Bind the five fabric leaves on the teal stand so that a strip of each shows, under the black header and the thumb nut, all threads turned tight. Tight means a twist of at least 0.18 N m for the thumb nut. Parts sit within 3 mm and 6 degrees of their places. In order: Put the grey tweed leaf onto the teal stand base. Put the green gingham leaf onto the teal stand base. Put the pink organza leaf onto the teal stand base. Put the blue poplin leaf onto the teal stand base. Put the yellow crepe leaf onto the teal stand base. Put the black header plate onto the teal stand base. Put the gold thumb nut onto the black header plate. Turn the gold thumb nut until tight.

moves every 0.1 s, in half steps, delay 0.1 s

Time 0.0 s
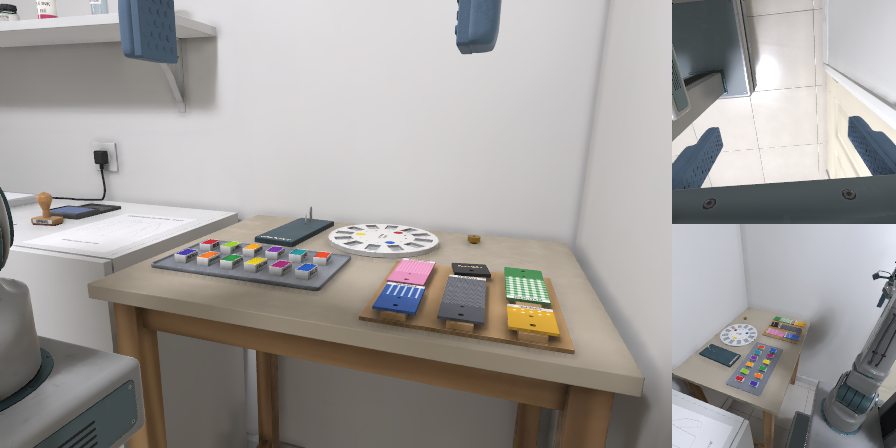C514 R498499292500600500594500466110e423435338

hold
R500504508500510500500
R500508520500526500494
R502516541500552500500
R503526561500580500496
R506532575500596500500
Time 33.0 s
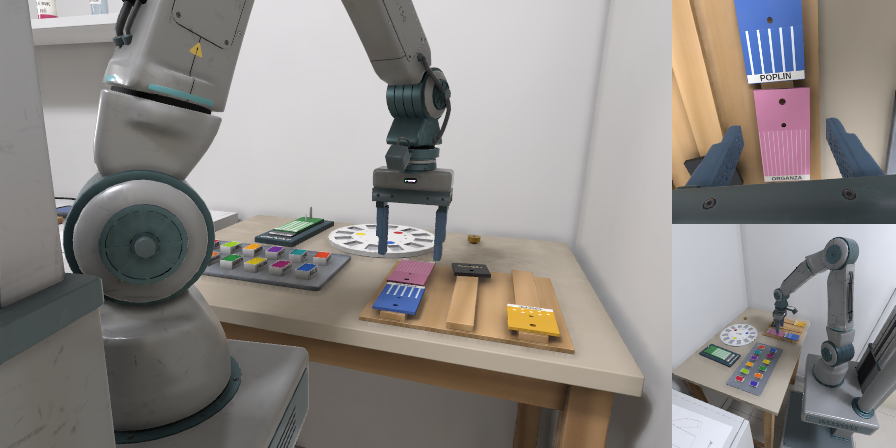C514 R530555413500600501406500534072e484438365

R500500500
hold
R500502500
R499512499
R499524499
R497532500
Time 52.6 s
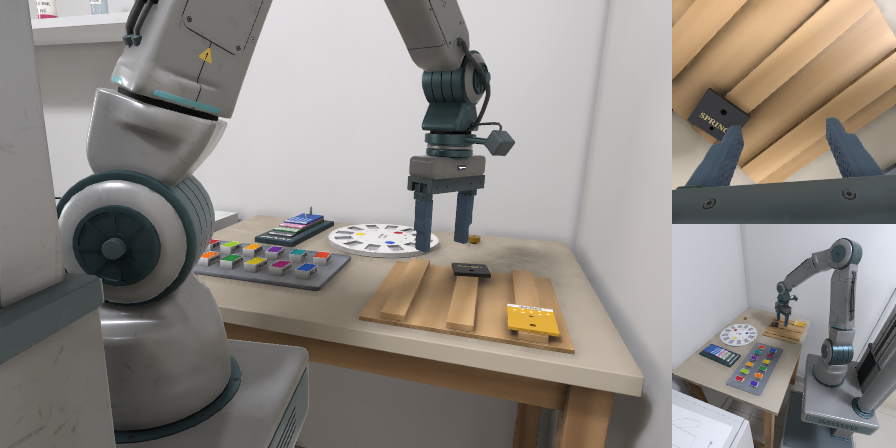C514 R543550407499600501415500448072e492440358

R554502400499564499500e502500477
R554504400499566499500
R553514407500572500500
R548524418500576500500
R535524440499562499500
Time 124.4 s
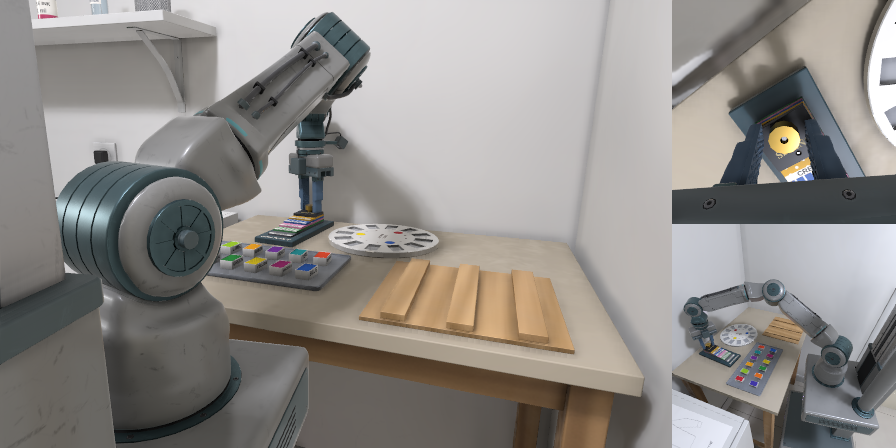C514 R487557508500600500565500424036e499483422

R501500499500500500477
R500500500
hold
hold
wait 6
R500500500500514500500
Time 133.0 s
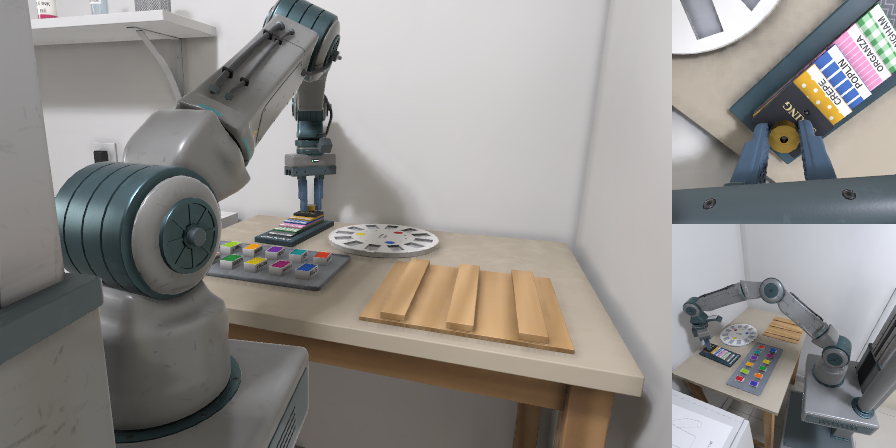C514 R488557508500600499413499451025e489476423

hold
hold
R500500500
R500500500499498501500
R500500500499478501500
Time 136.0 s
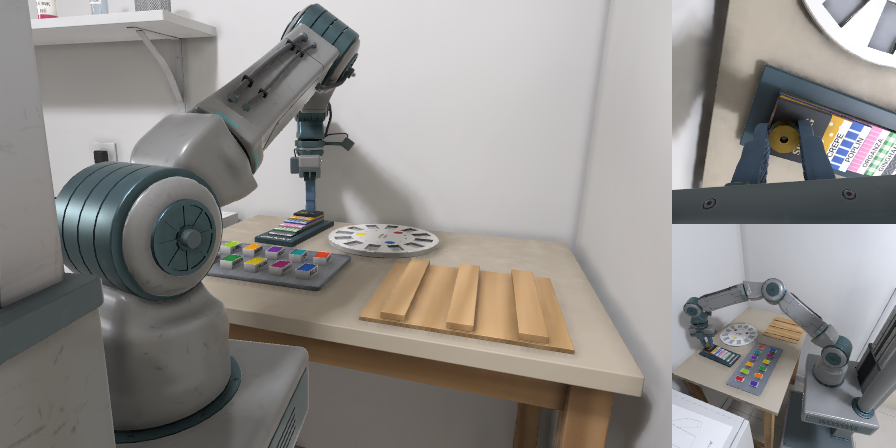C514 R488558508500600500504500400024e496480423

hold
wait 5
R500500500500506500500
R500500500500510500500
R500500500500510500500
R500500500500510500500
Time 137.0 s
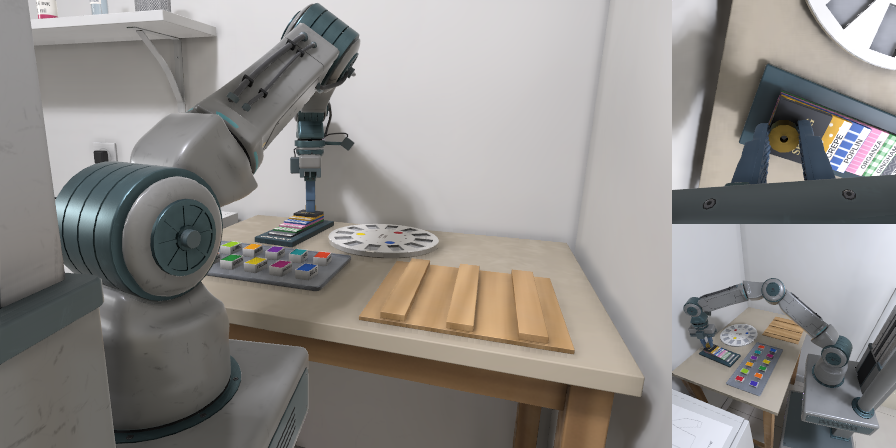C514 R487557508500600500504500400024e496480423

R500500500500512500500
R500500500500512500500
R500500500500510500500
R500500500500510500500
R500500500500512500500
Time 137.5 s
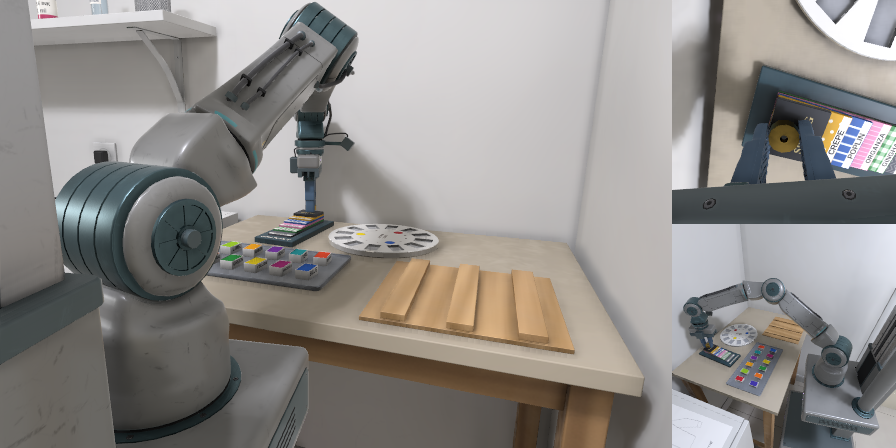C514 R487557508500600500496500400024e495479423

R500500500500512500500
hold
hold
hold
hold
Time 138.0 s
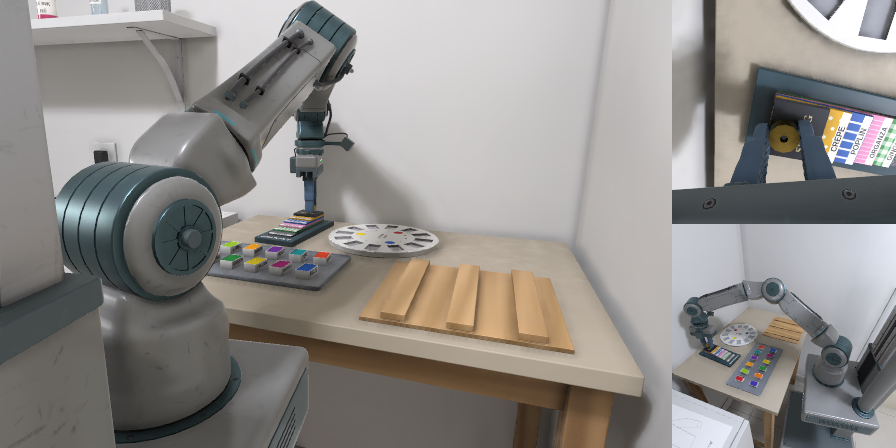C514 R487557508500600500489500401025e495479423

hold
hold
hold
R500502500500500500515
hold
hold
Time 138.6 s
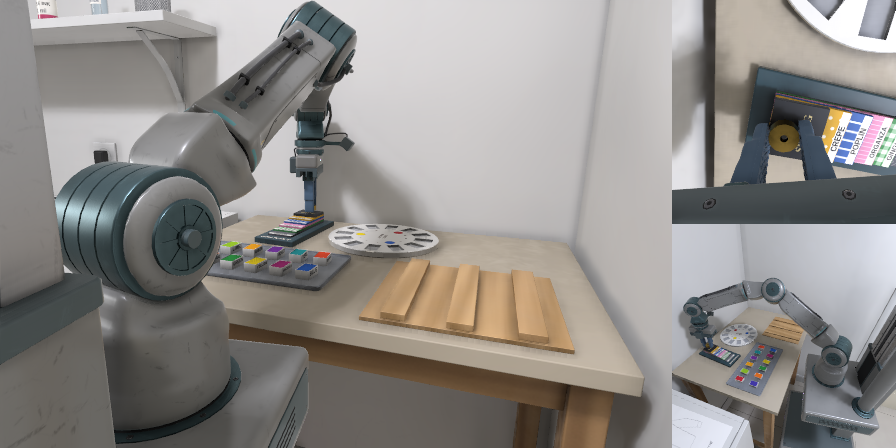C514 R487557508500600500490500401026e495479423

hold
R500494500500500500505
R500480500
R500458497500500500510
R496430490
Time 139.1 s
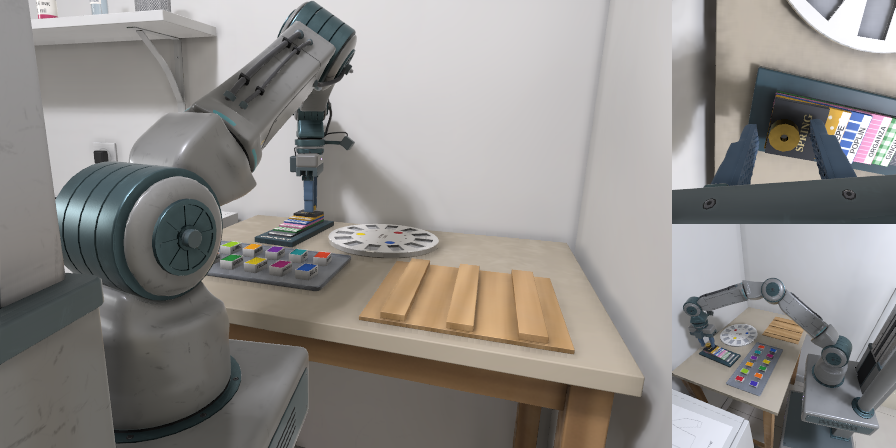C514 R488556508500600500490500401045e494479423

R492410479500500500505e495460470
R486404465e496450460
R486414459e495448456
R486436465
R491462478
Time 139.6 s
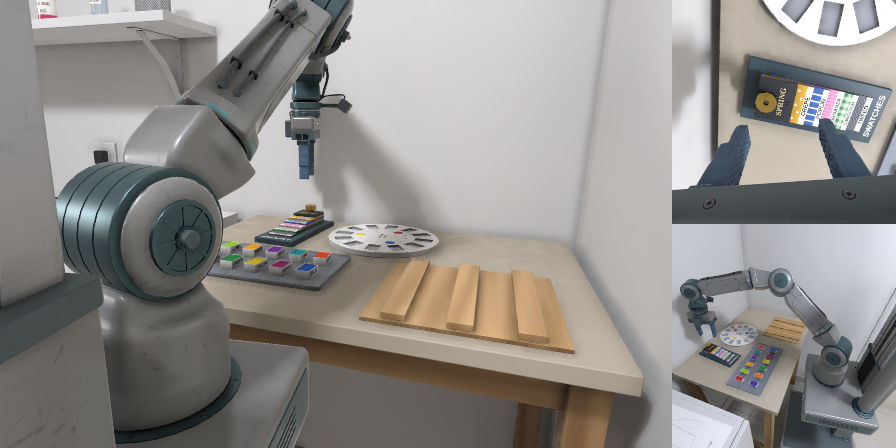C514 R485535502500600500490500401060e493468415

R497486489
hold
R500500500
hold
hold
hold
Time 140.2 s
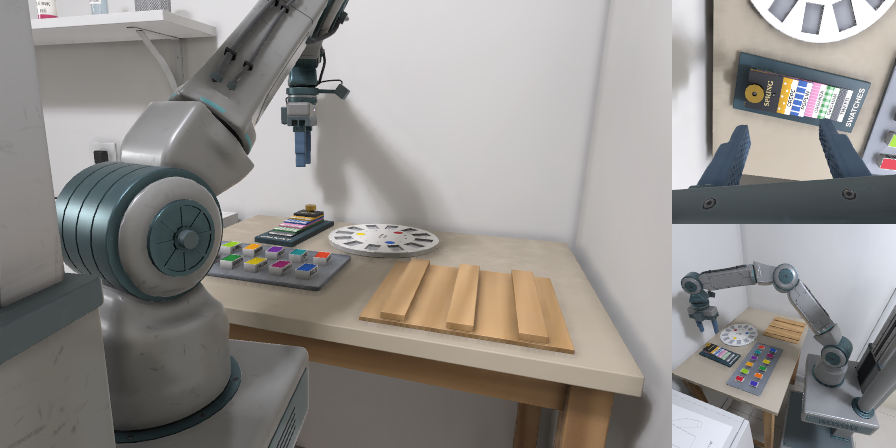C514 R484530499500600499490500401060e492464412

hold
hold
hold
hold
hold
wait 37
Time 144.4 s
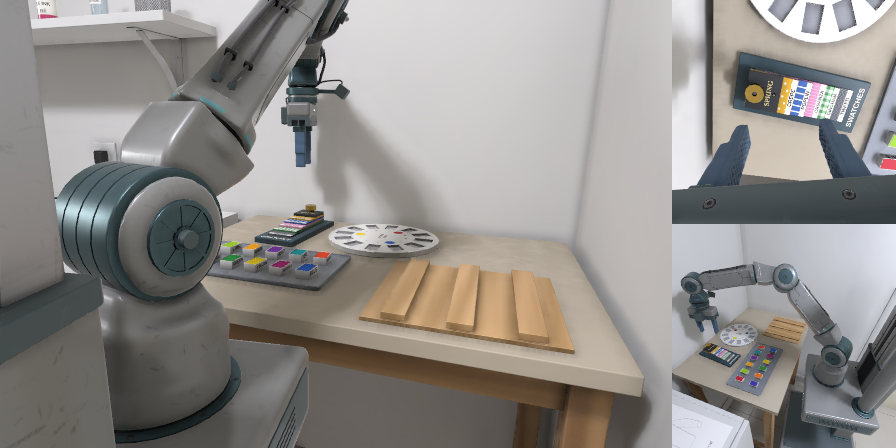C514 R484530499500600499490500401060e492464412

hold
hold
hold
hold
hold
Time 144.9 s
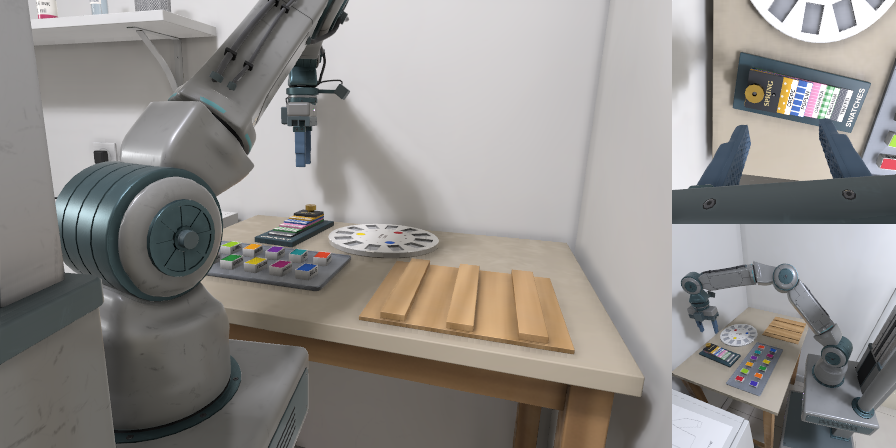C514 R484530499500600499490500401060e492464412

hold
hold
hold
hold
hold
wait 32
done
